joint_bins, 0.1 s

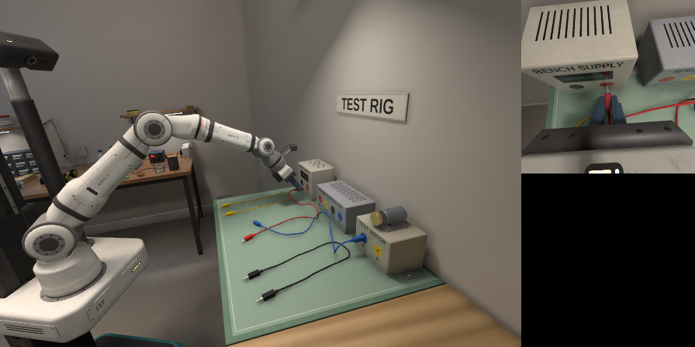R joints -36 46 70 -16 30 25, 720 439 58, 55 22 -81, 39 -92 1, 11. Torso joints 362. Camera 760 -465 442, -19 92 -33, 98 17 -9

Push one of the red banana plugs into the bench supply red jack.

128 130 125 129 129 127 1 128
